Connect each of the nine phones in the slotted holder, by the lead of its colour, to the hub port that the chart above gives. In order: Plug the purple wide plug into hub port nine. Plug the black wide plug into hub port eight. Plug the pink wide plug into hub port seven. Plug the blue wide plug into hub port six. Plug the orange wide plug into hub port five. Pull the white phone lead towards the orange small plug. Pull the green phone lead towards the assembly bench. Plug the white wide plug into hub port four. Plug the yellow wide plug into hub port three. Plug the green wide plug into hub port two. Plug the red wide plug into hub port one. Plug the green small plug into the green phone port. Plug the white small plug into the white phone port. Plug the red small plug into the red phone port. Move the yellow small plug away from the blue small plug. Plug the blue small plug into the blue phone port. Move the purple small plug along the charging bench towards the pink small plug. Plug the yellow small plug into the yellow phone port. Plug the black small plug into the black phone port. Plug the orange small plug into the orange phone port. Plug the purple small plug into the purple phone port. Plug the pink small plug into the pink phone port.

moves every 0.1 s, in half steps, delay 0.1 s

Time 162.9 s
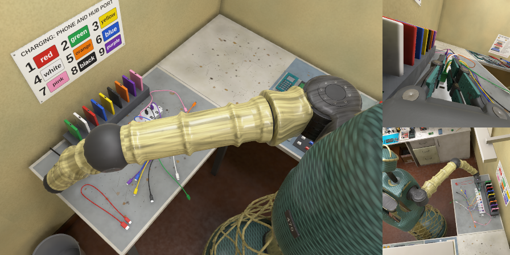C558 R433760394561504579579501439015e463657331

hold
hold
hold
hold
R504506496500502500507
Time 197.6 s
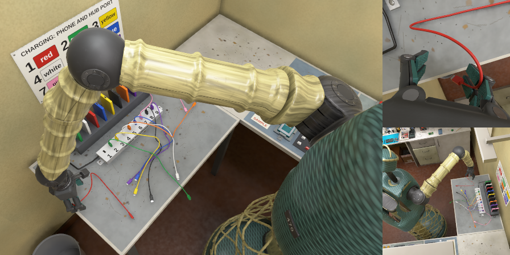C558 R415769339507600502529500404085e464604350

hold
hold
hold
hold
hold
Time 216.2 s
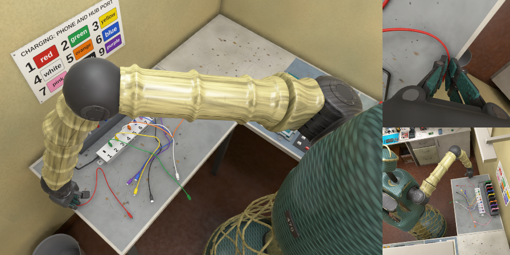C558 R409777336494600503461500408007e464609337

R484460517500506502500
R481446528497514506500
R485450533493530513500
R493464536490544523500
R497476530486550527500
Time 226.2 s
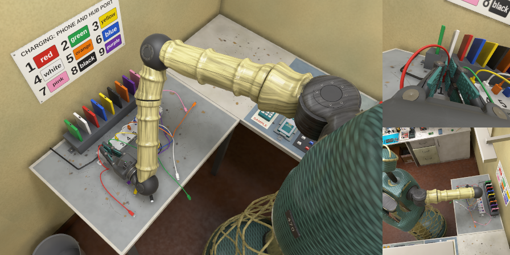C558 R433766386422505562563500578007e485668424

hold
hold
hold
hold
hold
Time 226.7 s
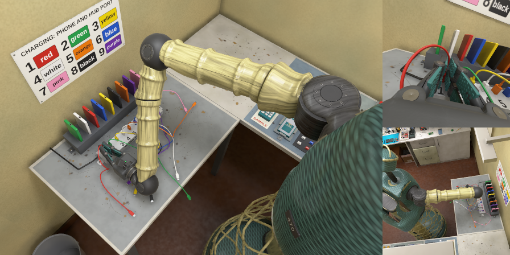C558 R433766387422505562562500578007e485668425

hold
hold
hold
hold
hold
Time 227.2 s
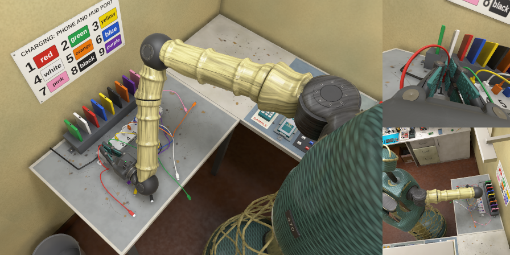C558 R433766387422505562562500578007e485668425

hold
hold
hold
hold
hold
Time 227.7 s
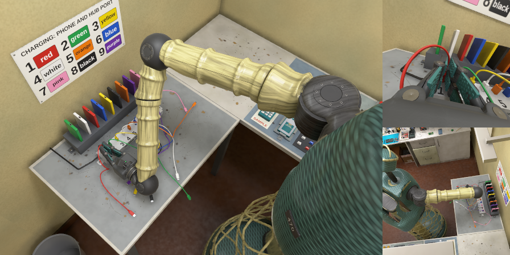C558 R433766387422505562562500578007e485668425

hold
hold
hold
R500508500498500498513
hold
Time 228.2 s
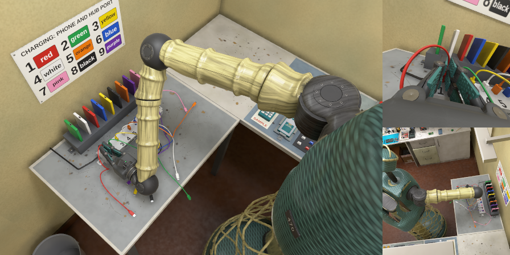C558 R433766387422505562562500578008e485668425

hold
hold
hold
R507496493
R515496487
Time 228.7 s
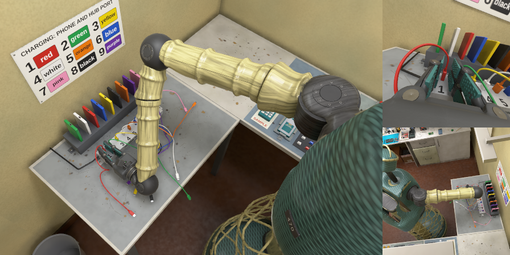C558 R434767386422506562562500578020e485668425

R522490484
R524482482
R524476478500500500500e509504513
R524470480e546534550
R519452488e581554583
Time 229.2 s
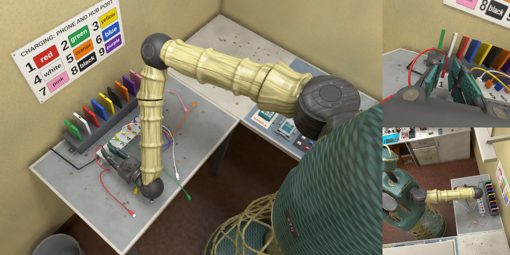C558 R440761381422507562562500578021e489671429

R512434497e587546584
R511426493502496500500e576528571
R517420485507488493500e557498557
R524420478511480485531e538466550
R522436480516466477500e537442555
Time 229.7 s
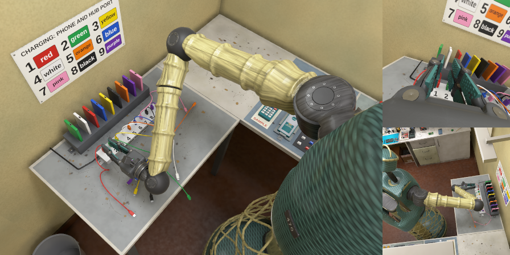C558 R444742377418511557556493582020e507674447

R515456485517454471500
R513470489517446471500
R513476489516444473500
R513478487516444477500
R513480487518442479500
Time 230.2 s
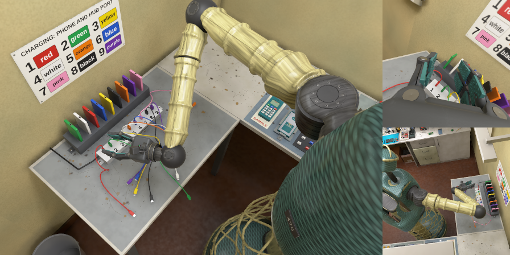C558 R448733374405527517509471595051e525656465

R517482487522442482500
R517482487525444486500
R517484485527448488500
R518484483531450489500
R518486481533456489500
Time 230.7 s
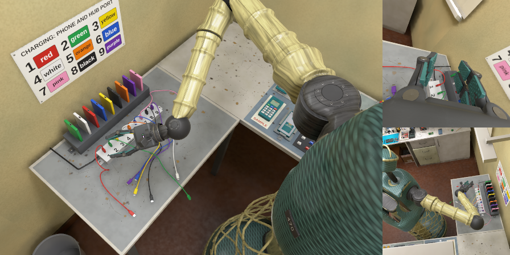C558 R452728370411541480460452578051e548645476

R518486479535462487500
R518488478538466483500
R514488475540468481500
R512490477542472480500
R512492479542474476500
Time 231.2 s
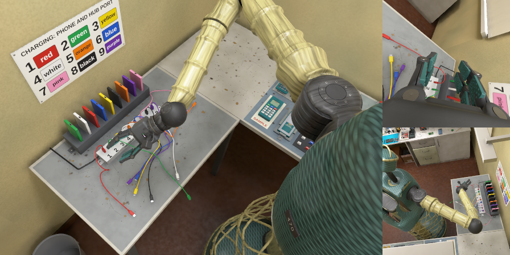C558 R456725364427563473432439541052e552643478

R514494479541472471500
R514494479541470467500
R512496481541468465500e436490474
R512494481539466463500
R514496483537462465500
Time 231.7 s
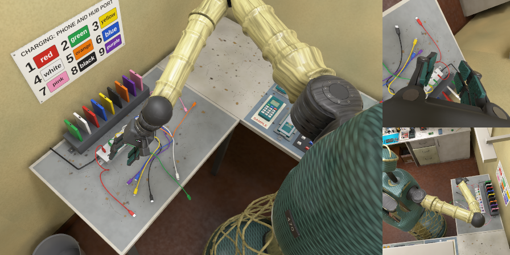C558 R460723359457589483410456497051e537640472

R513496485533458469500
R515496485529454470500
R517494487526450474500
R517496487522446480500
R519496488518444483500
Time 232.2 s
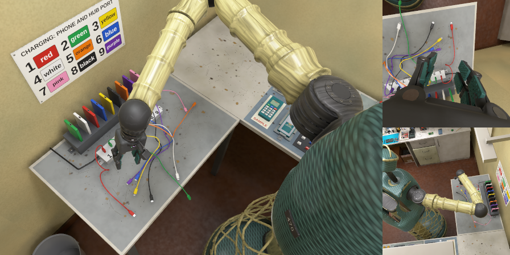C558 R465722355485599494416485448051e522635464

R521496490513442491500
R521494492510438497500e492500495
R521494494508438499500
R520496496508438501500
R521496494506438501500
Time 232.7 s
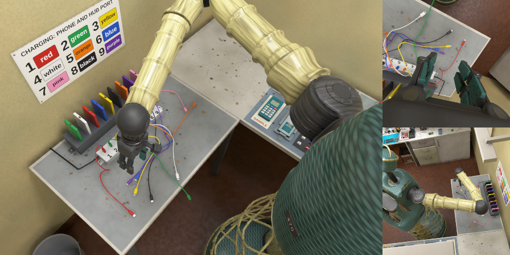C558 R470720353491600498458494409051e519634463

R519494494506436501500
R519492494506438503500
R521494492506440503500
R519494490506446501500e498504500
R517492487504454500500e498502500
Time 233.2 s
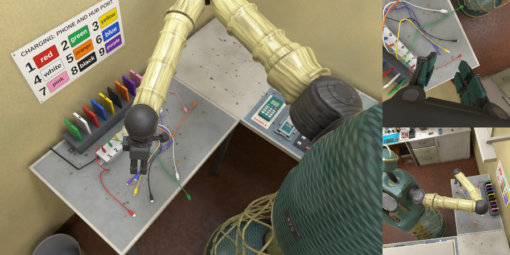C558 R475719352492600498514499401051e520633463

R515494487502468500500
R513494487502484500500
R509496491
hold
R502500498500500500500
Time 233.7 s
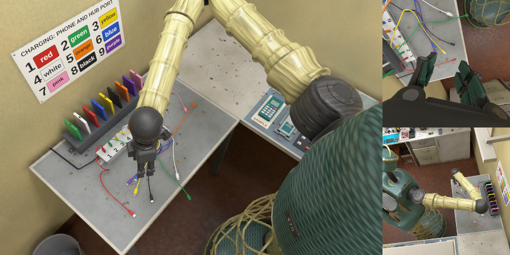C558 R478717349492600498529500404052e518632462

hold
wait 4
R500500498
hold
hold
hold
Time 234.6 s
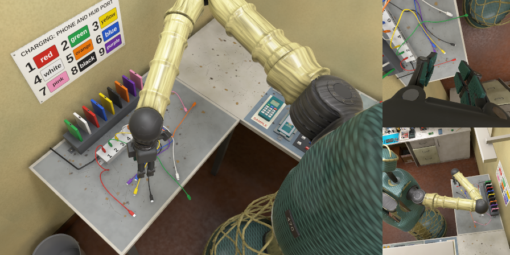C558 R478718349492600498529500404052e518632462

B500500496
B500500484
B500500469
R504498502 B500500456
R504498504 B500500445
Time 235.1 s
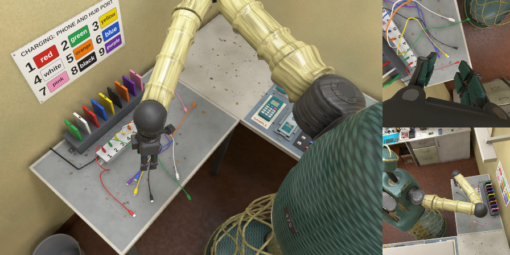C558 R482718361492600498521500402052e532632470

B500500435
B500500429
B500500427
B500500428
B500500431
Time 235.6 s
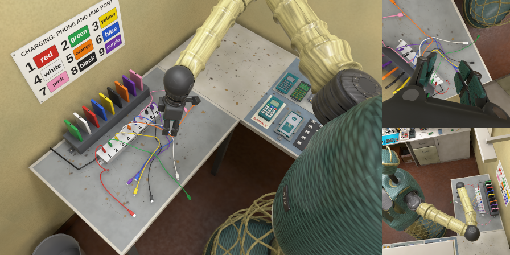C558 R503718394491600500495500400052e579632487

B500500438
B500500448
B500500459
B500500473
B500500487
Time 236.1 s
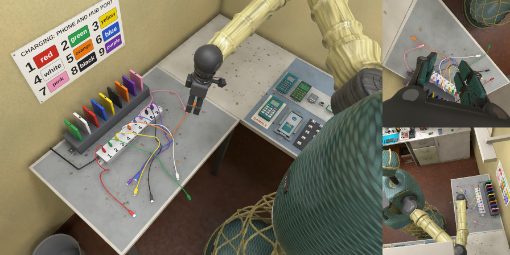C558 R521717414491600502477500403052e613632491

R496500496
hold
hold
hold
R500488498
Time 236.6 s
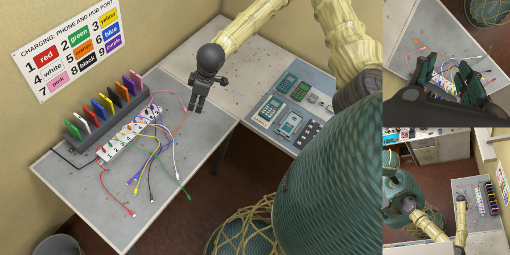C558 R521718414492600502476500403052e613632491

R499476492
R496468474498500498500
R494470449495500493500
R489494423491500485500
R484520404488504481500e381494479
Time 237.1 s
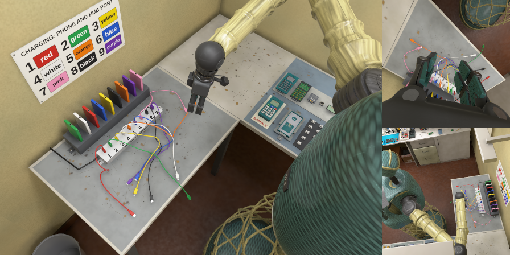C558 R520712404497600498476498403052e602628489

R483536396486512479500e380508477
R483544396486522479500
R485552400488528479500
R484560404490530479500
R484570412492530479500
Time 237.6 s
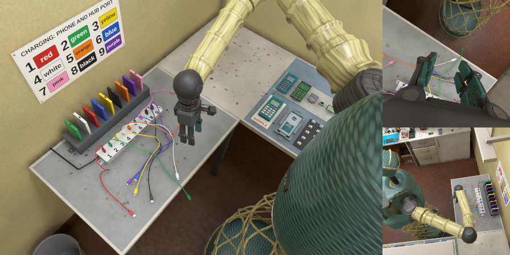C558 R515725377515598486456494410051e569632481

R485578420492528481500
R488588429495526484500e425566459
R490594437497524486500e437570462
R490600449499520492500e451568466
R492602459500514496500e459564466
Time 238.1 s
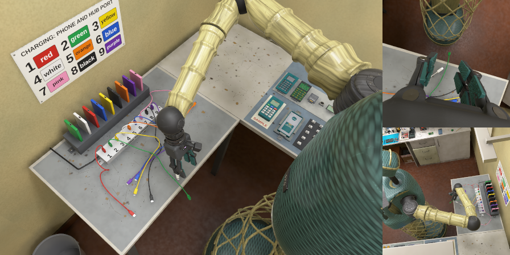C558 R512748358526594479437500422051e548648469

R494594471500508498500e470560471
R497578484
R501556494
R500534498
R500514498
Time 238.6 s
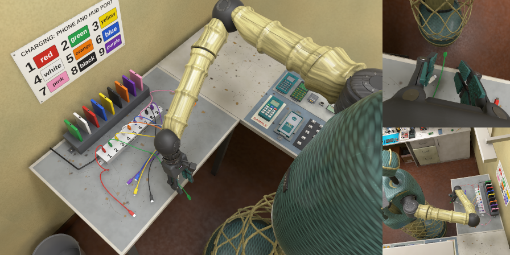C558 R511767354526594478434501425052e543659464

hold
hold
hold
R500500502
hold
hold
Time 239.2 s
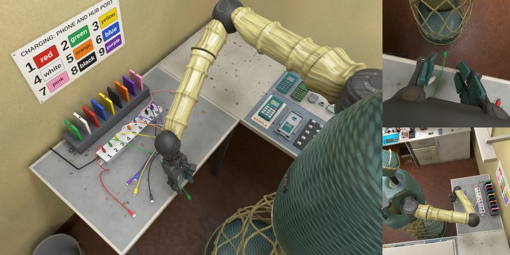C558 R511767354526594478434500425052e543659464

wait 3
R500504500500500500462
R500510500
R502518500500496500500
R502526502500494500500
R502530502
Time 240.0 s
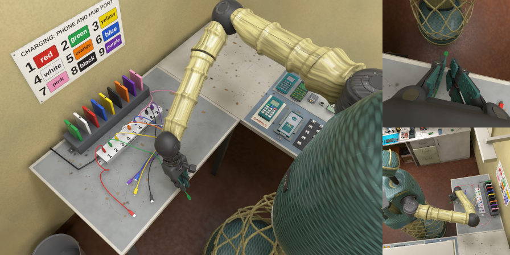C558 R511771354527594478436500423013e542661463

R502528500500498500500
R500520500
R500512500
R500506500
R500506500500500500493
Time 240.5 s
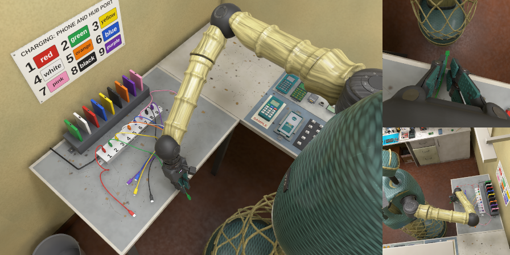C558 R512775354527594479437500422014e542663462

R500506500500500500493
R500506500500500500494
R500504498500500500495
hold
hold
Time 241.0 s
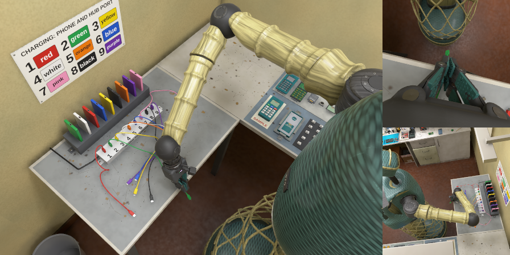C558 R511776354526594479437500423002e541663462

hold
hold
hold
hold
R500496500
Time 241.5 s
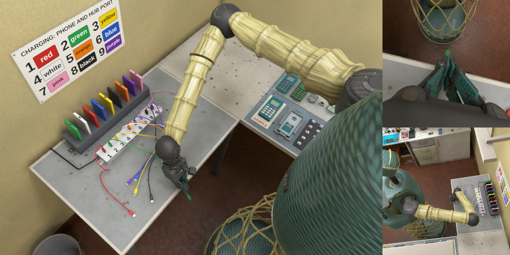C558 R511776354526594479437500423002e541663462

R502486500498498500500e507498507
R504466504500494500500e509486511
R505450510502488500500
R510440523502478502500
R519440538502468502500
